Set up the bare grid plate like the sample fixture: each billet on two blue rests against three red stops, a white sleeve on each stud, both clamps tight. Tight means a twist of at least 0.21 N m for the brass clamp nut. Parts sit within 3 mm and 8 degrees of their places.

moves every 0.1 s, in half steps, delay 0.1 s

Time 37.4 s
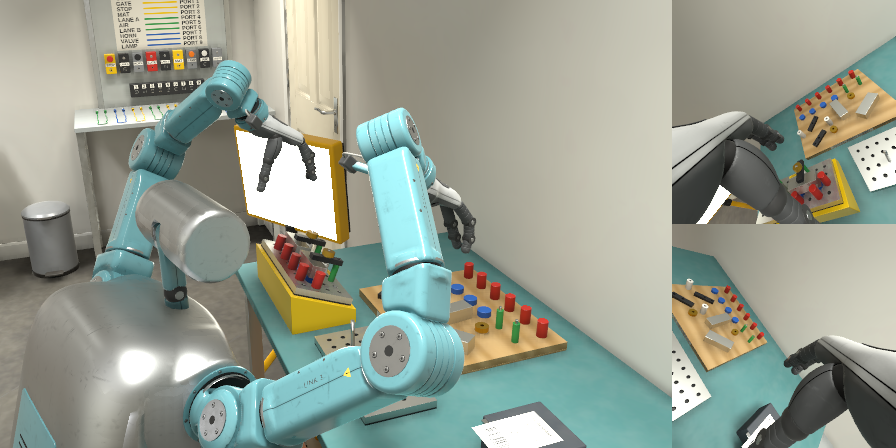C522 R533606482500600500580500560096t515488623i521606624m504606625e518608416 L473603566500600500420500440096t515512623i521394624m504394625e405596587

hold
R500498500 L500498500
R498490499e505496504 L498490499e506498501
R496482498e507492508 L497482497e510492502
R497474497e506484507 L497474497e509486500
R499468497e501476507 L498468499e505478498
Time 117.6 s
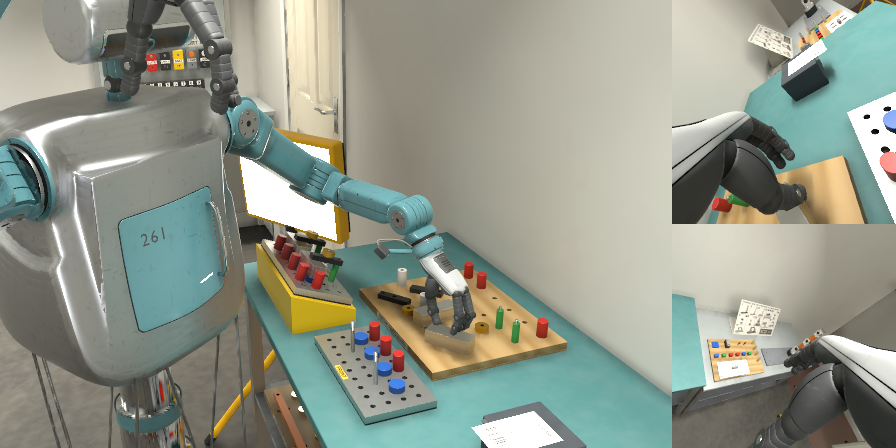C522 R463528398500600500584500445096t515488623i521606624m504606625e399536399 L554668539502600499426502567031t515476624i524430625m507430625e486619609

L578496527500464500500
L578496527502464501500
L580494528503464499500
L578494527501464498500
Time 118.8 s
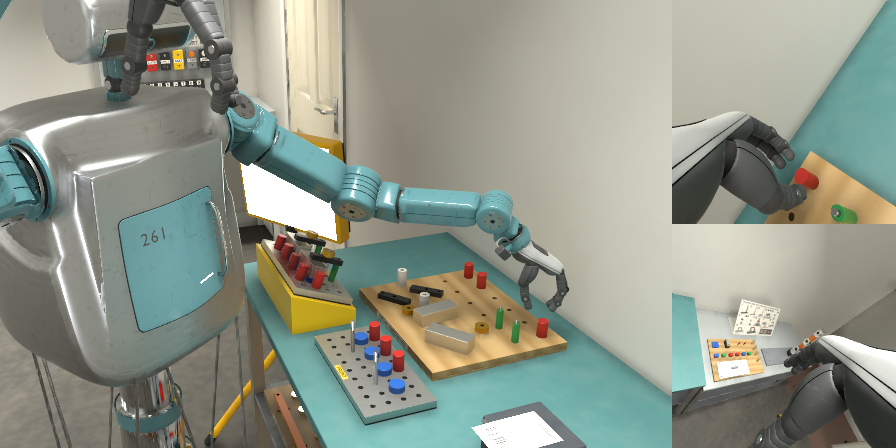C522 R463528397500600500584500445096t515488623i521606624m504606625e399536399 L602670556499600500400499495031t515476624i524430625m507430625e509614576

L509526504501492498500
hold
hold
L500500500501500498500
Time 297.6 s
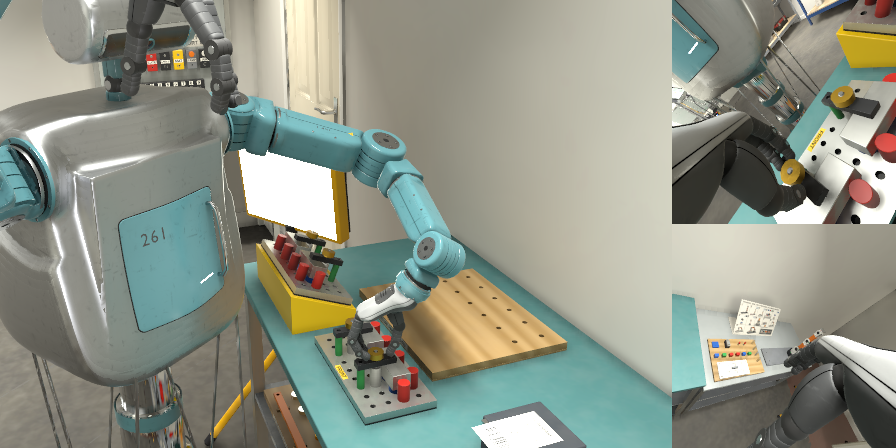C522 R463528398500600500584500445096t515488623i521606624m504606625e399536399 L515670516501600500598499522029t515476623i525431625m505434625e517596582

L500500500498386499500e473484593
L500500500498390499500m500502500
L499500502497406501500
L499500502497422501500
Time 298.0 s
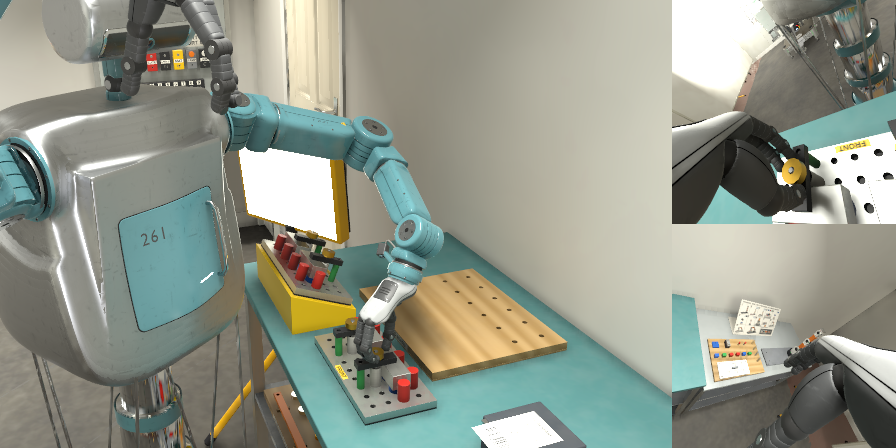C522 R463528398500600500584500445096t515488623i521606624m504606625e399536399 L515670517501600501551499586027t515476623i525431625m505436624e511592599

L500500500497430501500m500500501
L498500499497432501500
L496500498499434502500m500499500e476518529
L498498499498448499500
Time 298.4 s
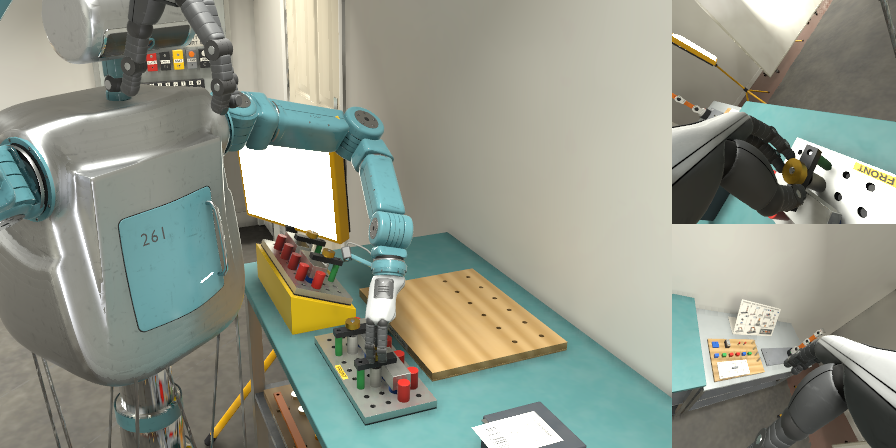C522 R463528397500600500584500445096t515488623i521606624m504606625e399536399 L515670517500600500501500600027t515476623i525432625m505436625e507592605

L500498500498472499500
hold
Li499499500m501496500
Lt500500501m501496501
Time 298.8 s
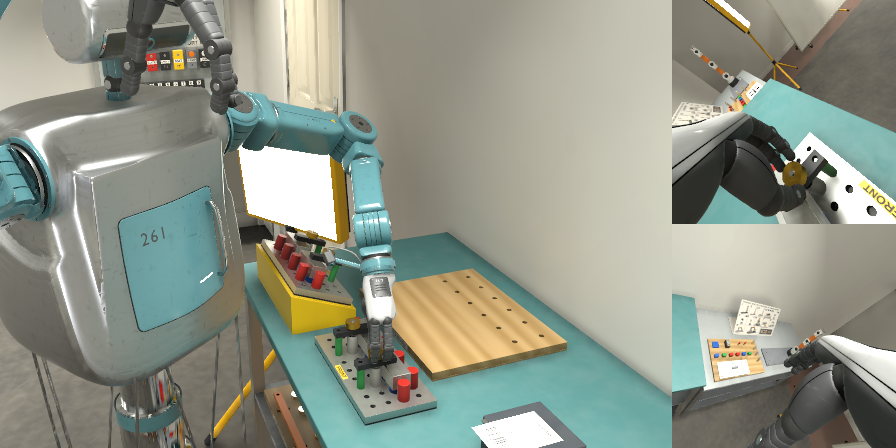C522 R463528398500600500584500445096t515488623i521606624m504606625e399536399 L515670516500600500483500599028t515476623i525432625m505435625e505594607

L502502501500512500500t500497501i499504501m501503501
L501502503503534499500i500504501m501504501e506498492
L500500500503550499500t500495500i500505500m500505500
L500502500500556500500t500499500i500502499
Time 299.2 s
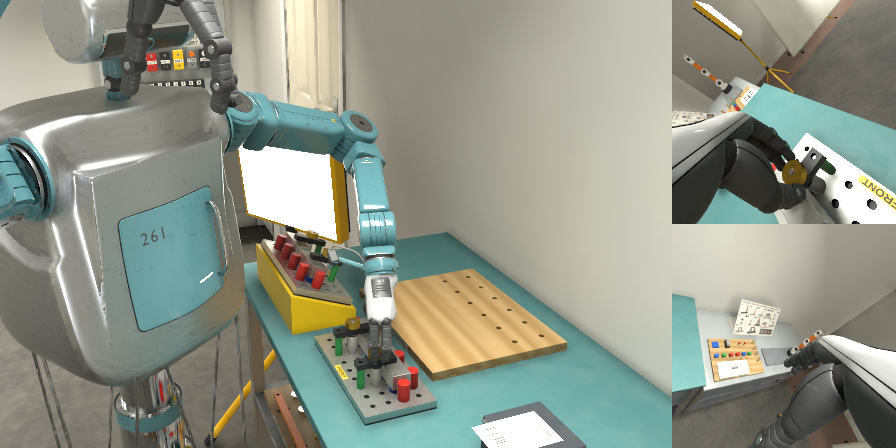C522 R463528398500600500584500445096t515488623i521606624m504606625e399536399 L515670517501600501499499600025t515474624i524433626m506435626e507593605

L501500498499558502500t501490498i499507498m500506498
L500500500500558500500t502479494i498512497m500510496
L498500499500558500500t503471489i498517494m499514493
L498498499500558500500t502475491i498515495m499511495
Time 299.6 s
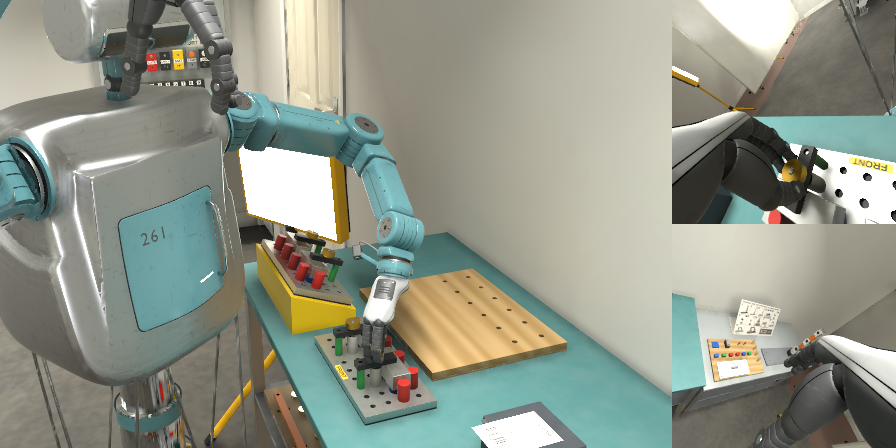C522 R463528397500600500584500445096t515488623i521606624m504606625e399536399 L515670516501600500541500591020t516471624i524435626m506438625e510595599

L498498499500560500500t501482494i499512496m500508496
L500498500500558500500m500507497
L499498502500558500500
L499498502501558498500t502482494
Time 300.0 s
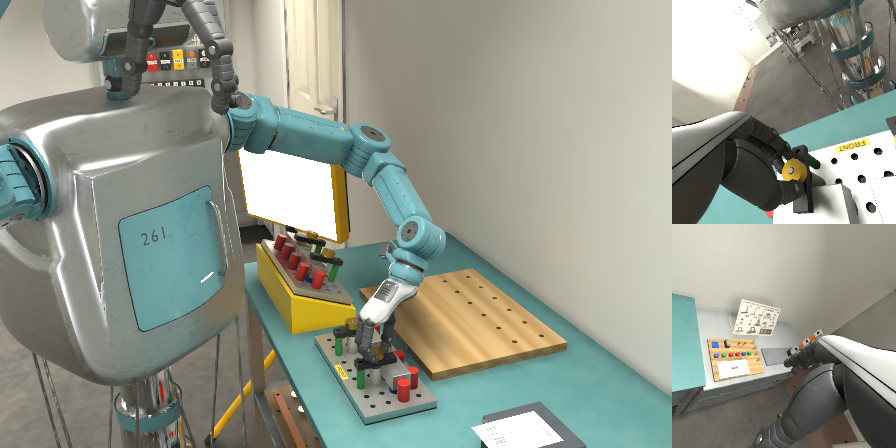C522 R463528397500600500584500445096t515488623i521606624m504606625e399536399 L515670516500600500576500565019t515471624i524435625m506438625e513598590

L499498502501558498500e518500451
L499498502500558500500
L501498503502556501500t503481493m500509496
L501498503503556499500t503478492i497514495m500510495
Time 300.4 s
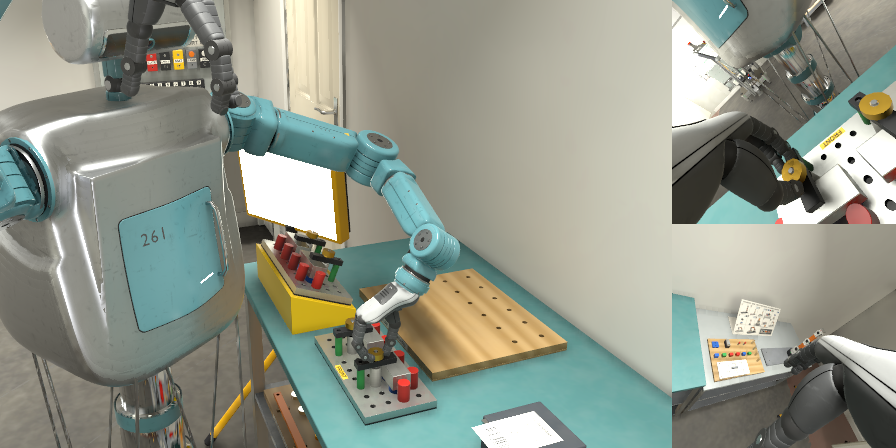C522 R463528397500600500584500445096t515488623i521606624m504606625e399536399 L515670516500600499596500526019t515471624i525435625m506438625e516599580

L501498503501558498500t504475491i497516495m500512495
L501498503501558498500t504474490m499512494
L503498503501556498500
L503498503501556498500e506492459
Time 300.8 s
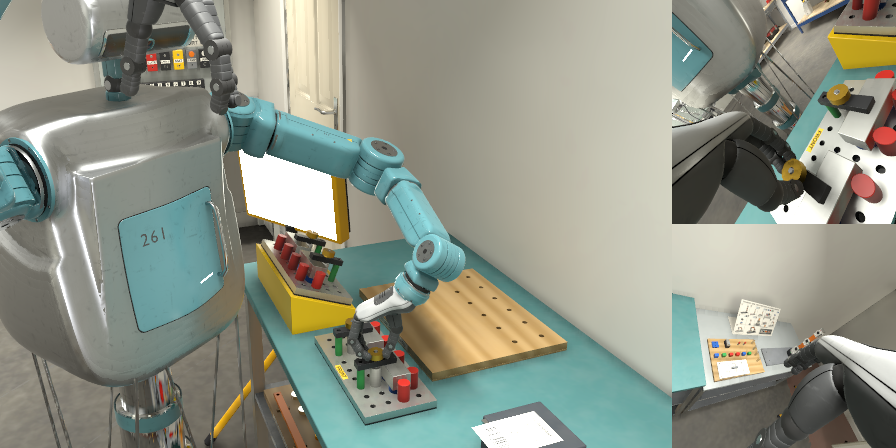C522 R463528397500600500584500445096t515488623i521606624m504606625e399536399 L514670516500600500599500483019t515470624i524435626m506438625e517600570

L503498503501558498500
L503498503501558498500
L503498503501558498500
L503498503501558498500
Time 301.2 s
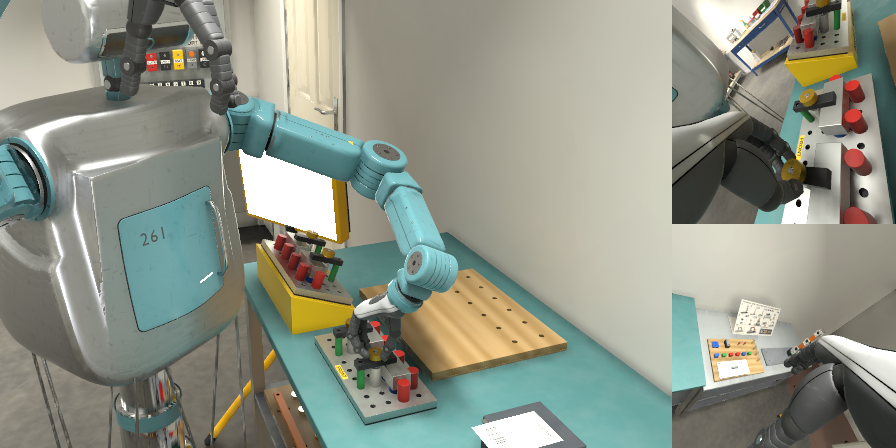C522 R462528397500600500584500445096t515488623i521606624m504606625e399536399 L514670516500600500582500443019t515470624i524435626m505438625e518599562

L505498504501556498500
L505498502501556498500e504488477
L505498502499558497500e506478477
L505498502499558497500e507470479
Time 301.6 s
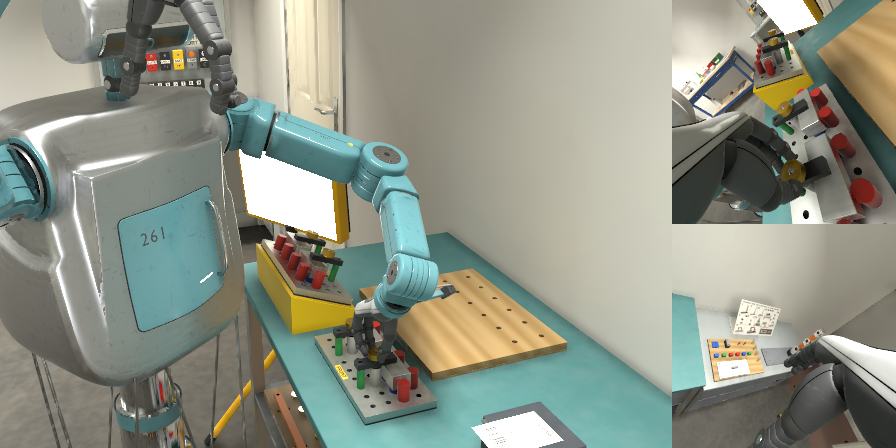C522 R462528397500600500584500445096t515488623i521606624m504606625e399536399 L514670516499600500551501414018t514470624i524435626m505438625e518596556

L505498502501546498500
L506498501501524498500
hold
hold
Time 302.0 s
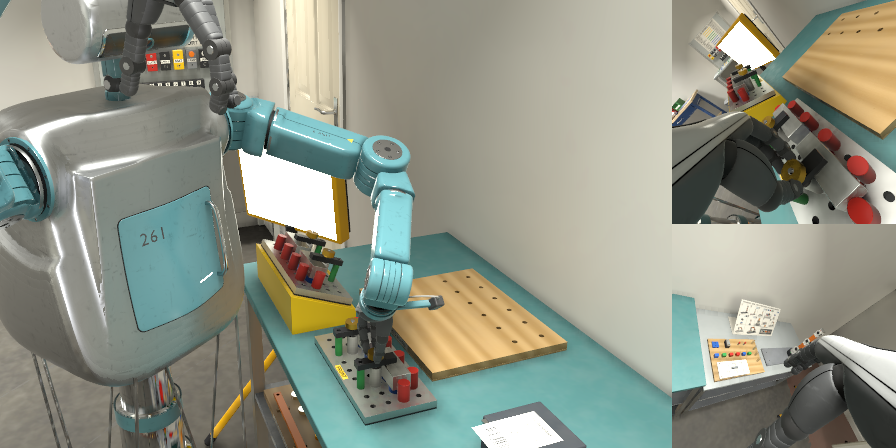C522 R462528397500600500584500445096t515488623i521606624m504606625e399536399 L514670516500600501525501403018t514470624i524435626m505438625e519594554

L508498502498490499500t504479493i498514496m500509496
L510498502498480499500t501492498i499505499m500504499
L510498502499466497500t501500500i500499500m500499500
L508498502499450497500t501501500i500498500
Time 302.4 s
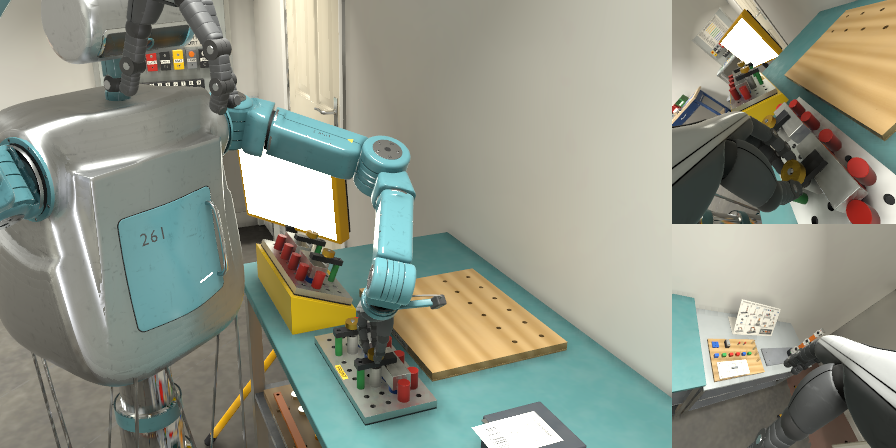C522 R462528397500600500584500445096t515488623i521606624m504606625e399536399 L514670517499600501534501406020t512471624i524435626m505437625e519595555

L506498501499424497500t503501500i500498500m500499499
L504500502498400499500t502501500i500497500m500500499e502506545
L500500500498388499500t501503500i500497500m500500499
L501502498498386499500m500500499
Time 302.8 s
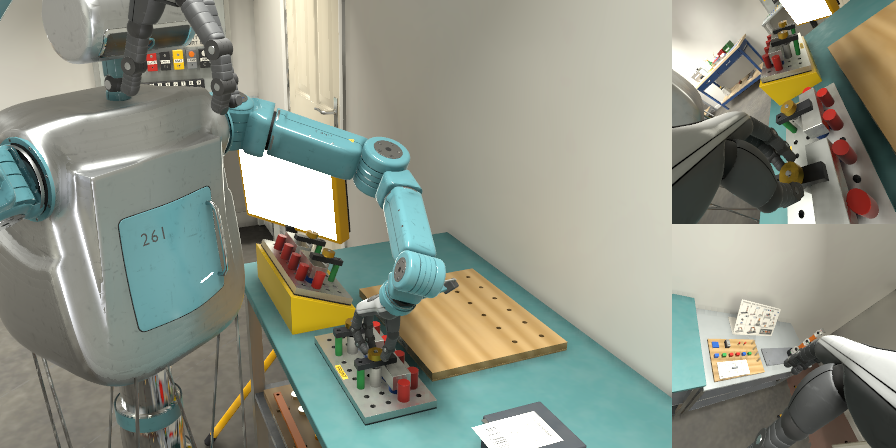C522 R463528398500600500584500445096t515488623i521606624m504606625e399536399 L515670517500600500582500442026t514473624i524432626m505432626e519596564

L501502498498386499500m500500499e493502583
L500500500498386499500
L500500500497386501500
L500500500497386501500e477488597
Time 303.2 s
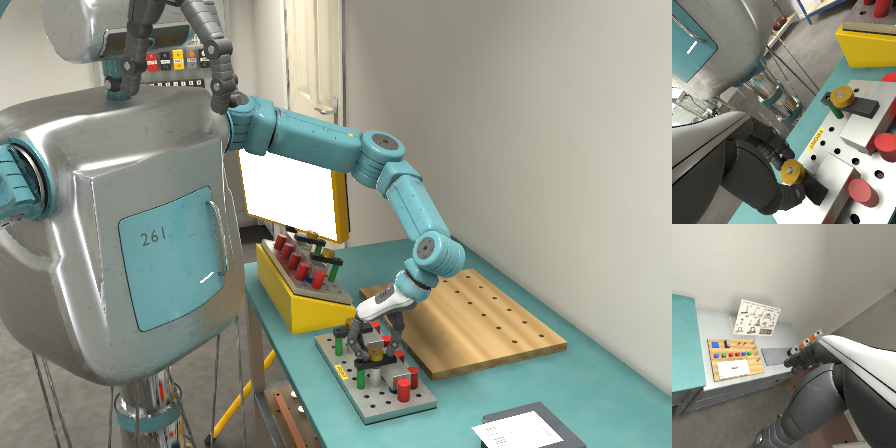C522 R463528398500600500584500445096t515488623i521606624m504606625e399536399 L515670517501600500598499522029t514475624i524430626m505432625e516596582

L500500500499386502500m501499500
L500500500499388502500t501500500
L500500500497404501500
L499498502498422499500m500499501
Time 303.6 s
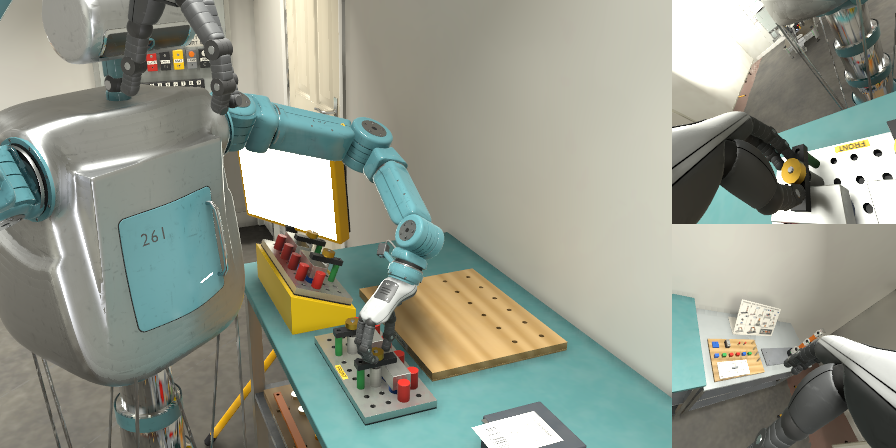C522 R463528398500600500584500445096t515488623i521606624m504606625e399536399 L515670517501600501551499586029t514476624i524430626m506432625e511593599

L498498499498430499500m500499501
L496500498497432501500
L496500498497434501500e476518529
L500498500497448501500m501500500
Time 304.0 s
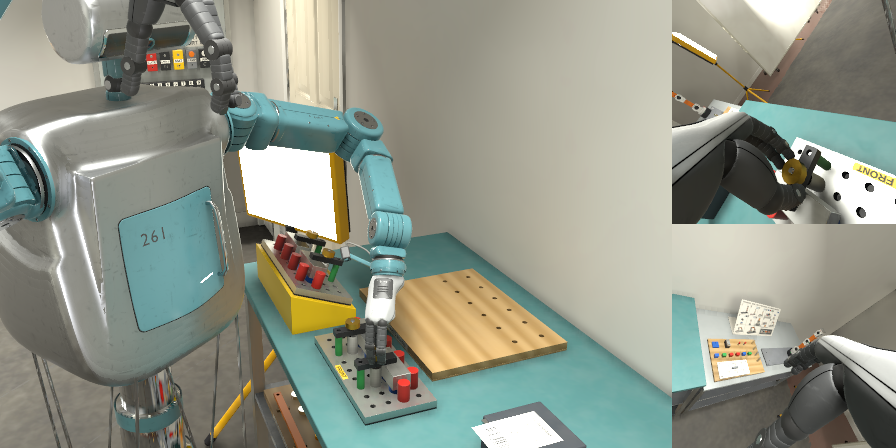C522 R463528397500600500584500445096t515488623i521606624m504606625e399536399 L515670517500600501500499600030t515476624i524430626m506430626e507593606

L502498501498472499500
hold
hold
hold
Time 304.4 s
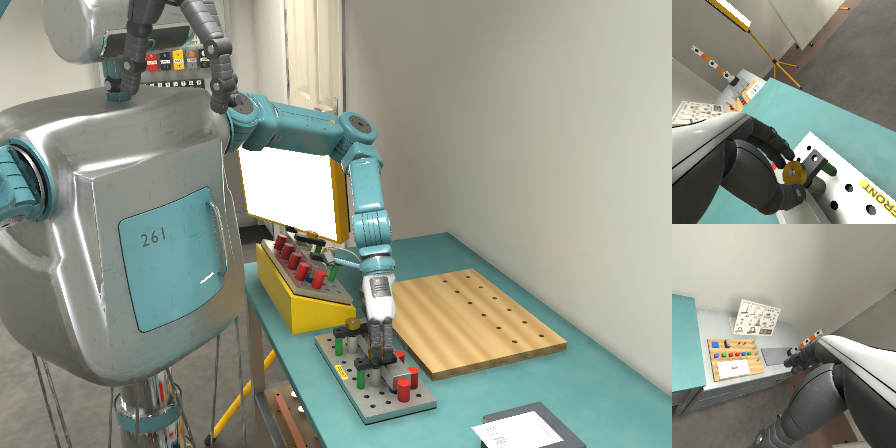C522 R463528398500600500584500445096t515488623i521606624m504606625e399536399 L515670517500600500482500598030t515476624i524430626m507431625e505594607

L500502500500524500500t500496501i500507500m500505500e504496495
L500502500500548500500
L501500498500556500500i500507500m500506500
L501500498500558500500t500499500i500502499m500506500
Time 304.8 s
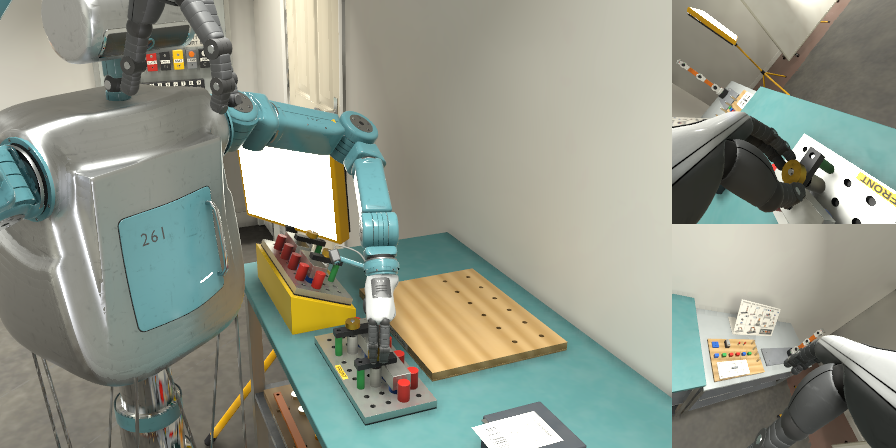C522 R463528398500600500584500445096t515488623i521606624m504606625e399536399 L515670517500600500505500600024t515474625i524434626m507435626e507593605

L500500500500560500500t500497499i500504499m500501500
L500500500500560500500t501485496i499509497m500504497
L500500500500558500500t502475492i498514496m499509495
L500500500500558500500
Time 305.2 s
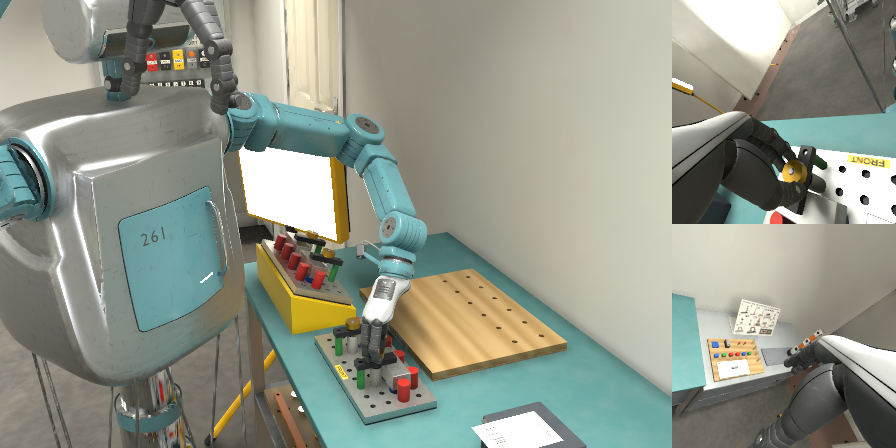C522 R463528398500600500584500445096t515488623i521606624m504606625e399536399 L515670516500600500547500588021t515472625i525435626m507436625e510595598

L498498499500558500500t502479493
L497498501500558500500i497514496
L497498501501558498500
L499498502501558498500t502478493i498515496
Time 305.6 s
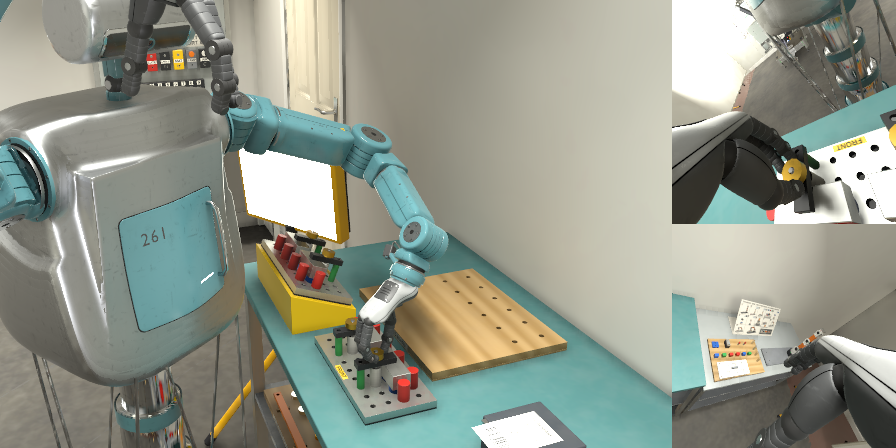C522 R463528397500600500584500445096t515488623i521606624m504606625e399536399 L515670516500600499580501560019t515471624i524435626m506437625e514598589

L499498502501558498500t502475491i498517495m500510496
L499500502503558499500t501480494i498514496m500508497
L499500502503558499500t501477492i497516495m500509496
L501500503500558500500t502474490i497517494m500510495
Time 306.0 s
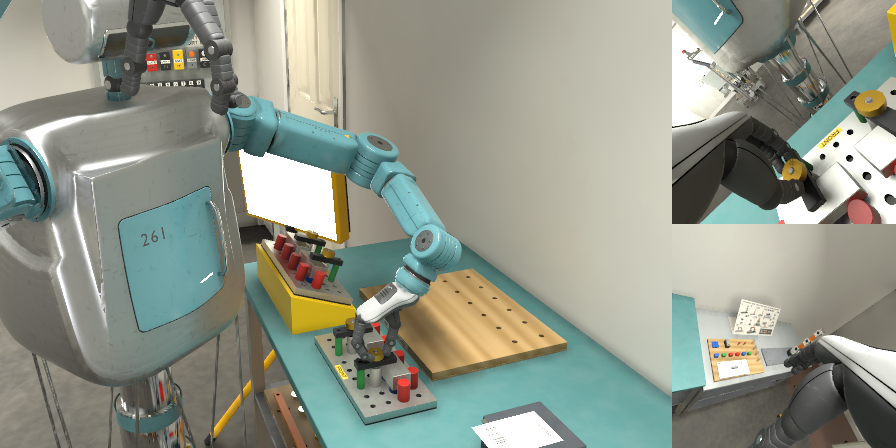C522 R463528397500600500584500445096t515488623i521606624m504606625e399536399 L515670516500600500598500521019t515471624i524435626m506438625e516600578

L501500503500558500500t502471489i498519493m500511495e510494454
L501500503501558498500t502472489
L502498505501558498500
L502498505501554498500
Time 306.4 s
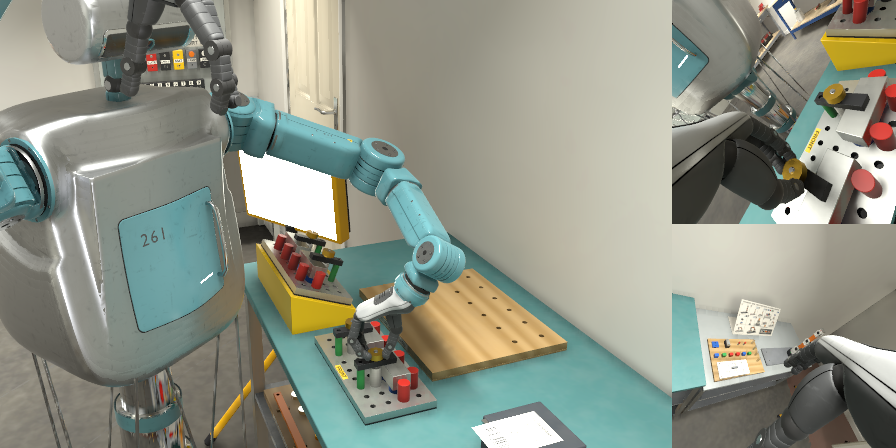C522 R462528397500600500584500445096t515488623i521606624m504606625e399536399 L514670516500600499597500477018t516470624i525435626m506439624e518599569

L502500505501542498500
L504500506501528498500
L504498506501522498500
L506498507501520498500
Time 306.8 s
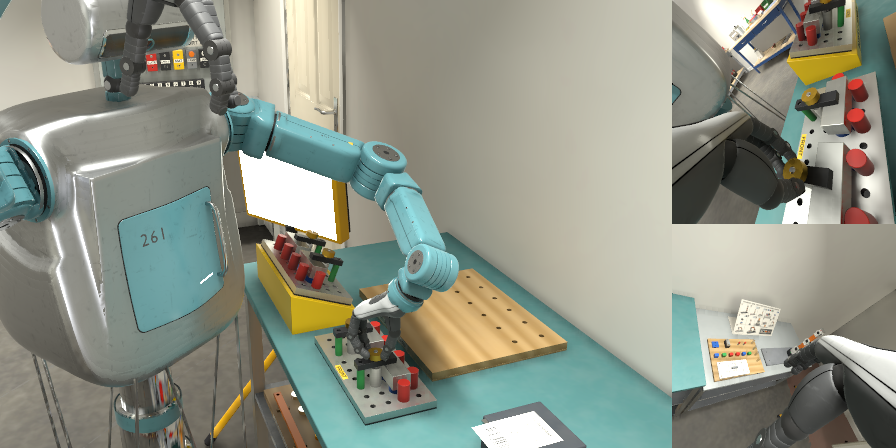C522 R462528397500600500584500445096t515488623i521606624m504606625e399536399 L514670516499600499587500451018t517470624i525434626m506439624e518599564

L506500505501518498500
L506500505502520496500t499472489m500509496
L506500507502520496500
L506500507501520498500
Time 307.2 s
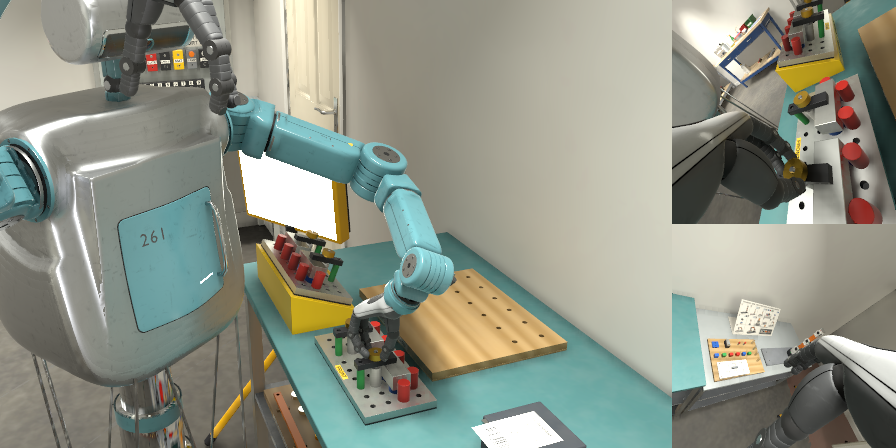C522 R462528397500600500584500445096t515488623i521606624m504606625e399536399 L514670516500600499579500439018t517470624i525434626m505440624e518599562

L506500505501520498500
L506500505501520498500
L506500505501520498500t497472489i496521493
L506500505501520498500
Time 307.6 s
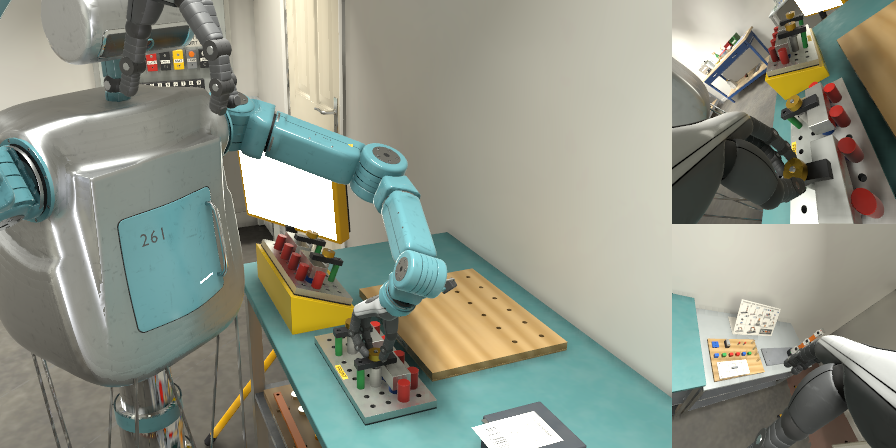C522 R462528397500600500584500445096t515488623i521606624m504606625e399536399 L514670516499600500570500428018t517470624i525434626m505440624e518599560

L508500506501520498500e502488495
L502500501500496500500e499500502
hold
Lt496472489m501507497
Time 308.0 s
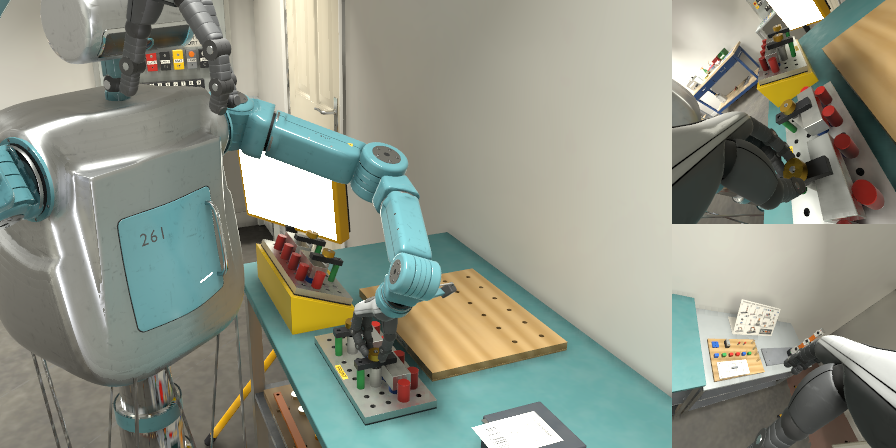C522 R462528397500600500584500445096t515488623i521606624m504606625e399536399 L514670516498600500567501426018t517470624i523434626m505440624e518599559

hold
hold
L502500501500484500500t497482494i499514496m500505498
L501498503500470500500t500496499i500503499m500501499
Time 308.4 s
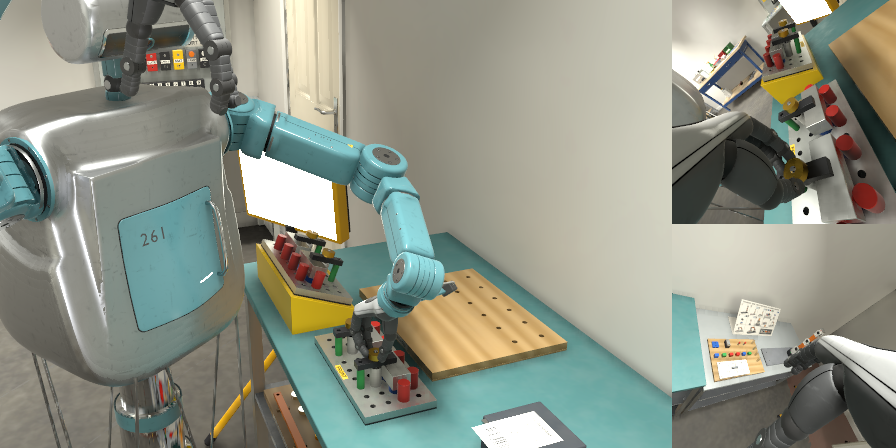C522 R462528397500600500584500445096t515488623i521606624m504606625e399536399 L514670516498600500568501427018t516470624i523434626m506440624e518599560

L501498503499472497500t501501500i499499500m499500500
L500498500499480497500t502501500i499498500m500499500
L500498500500488500500t502501500i499497500m500498500
L502498501t501502500i500497500m500498500
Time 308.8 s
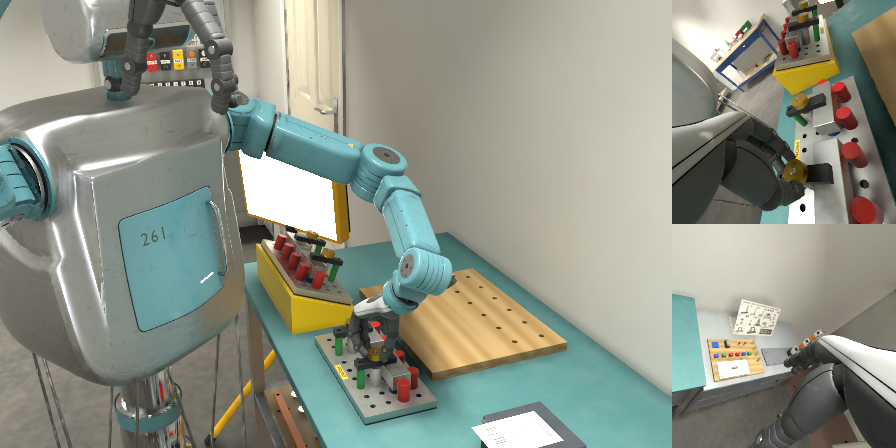C522 R462528398500600500584500445096t515488623i521606624m504606625e399536399 L514669516499600499581500441022t515473624i523432626m505438625e518600562

L502496501t501506500i500494500m500492500
L500488500t500512499i500491499m500487500
L498466499t500515500i501488499m501483500
L500442500t499513500i501489499m501485500
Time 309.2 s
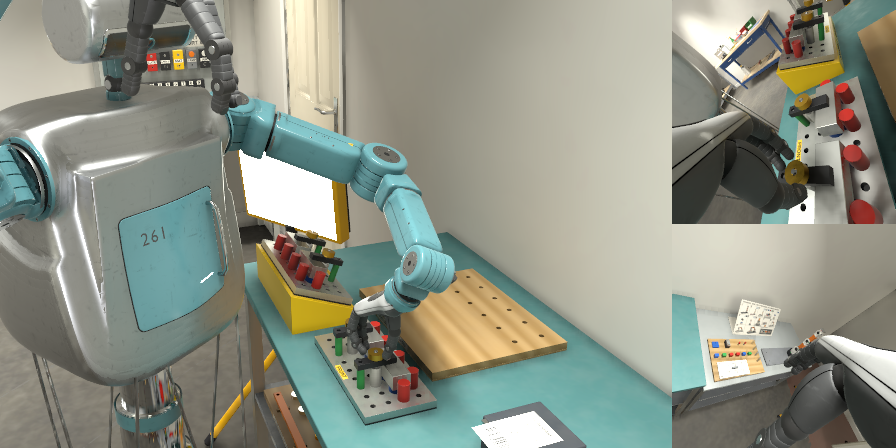C522 R463528398500600500584500445096t515488623i521606624m504606625e399536399 L514667516499600500581501442039t516481624i523425626m506428625e518598563

L498420505500498500500e514456522
L498404514501496498500i500497500e517436530
L495402531501496498500t500501500e513436539
L493412549e506436560
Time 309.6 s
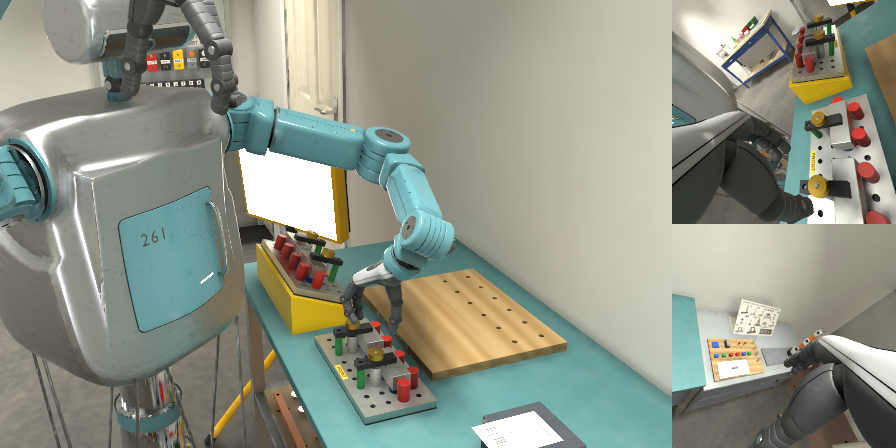C522 R463528397500600500584500445096t515488623i521606624m504606625e399536399 L514649518500600499582499443060t515491624i524416625m506416625e521587570

L488436574502496501500e496452575
L488460589502496501500e485470590
L489486583
L491504564502498501500
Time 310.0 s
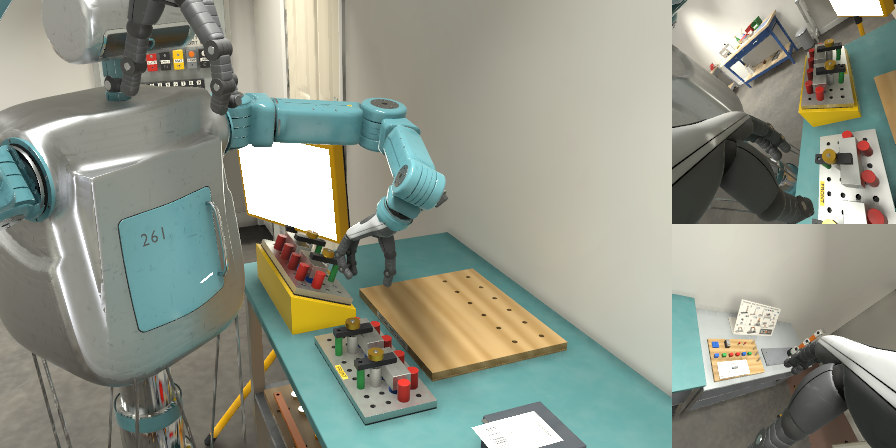C522 R463528398500600500584500445096t515488623i521606624m504606625e399536399 L511637534501600499584499445060t515491624i524415625m506416625e519579588

L496508533502498501500
L499502511
L500500500
hold
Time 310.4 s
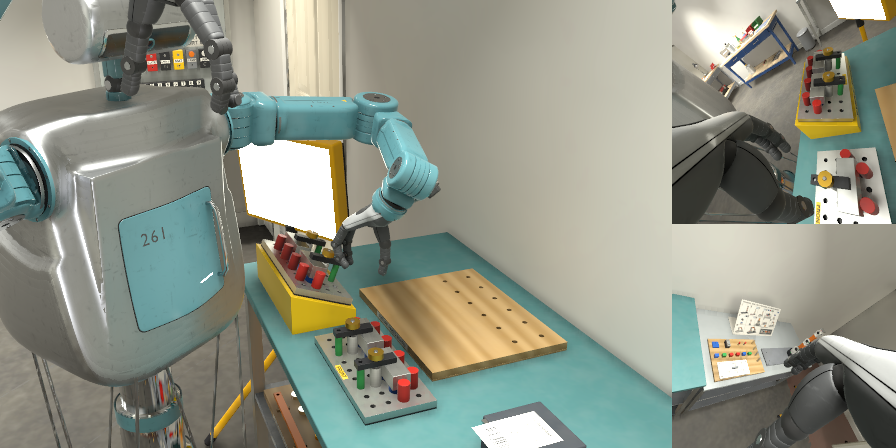C522 R463528397500600500584500445096t515488623i521606624m504606625e399536399 L510637541501600500584499446060t515491624i524415625m506416625e517579592

hold
hold
hold
hold
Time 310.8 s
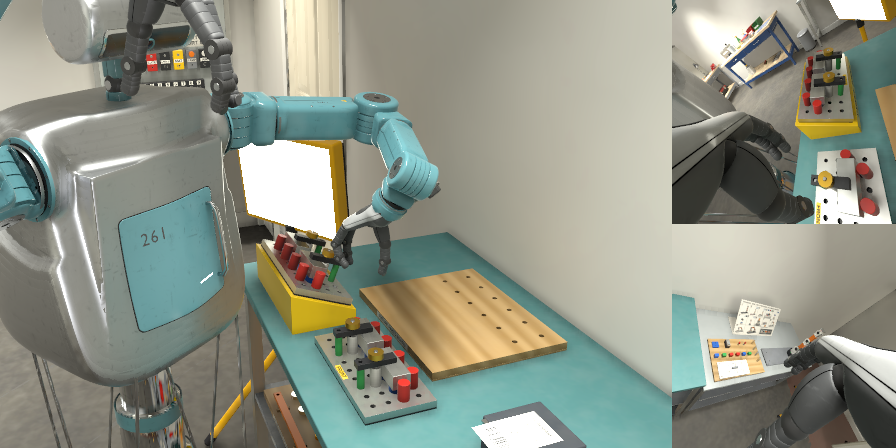C522 R463528398500600500584500445096t515488623i521606624m504606625e399536399 L510638541501600500584499446060t515491624i524415625m506416625e517579592

hold
hold
hold
hold
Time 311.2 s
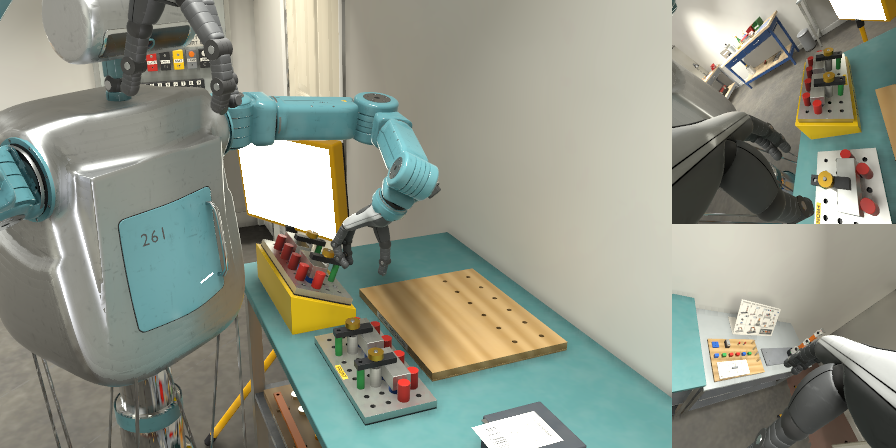C522 R463528398500600500584500445096t515488623i521606624m504606625e399536399 L510638541501600500584499446060t515491624i524415625m506416625e517579592

done
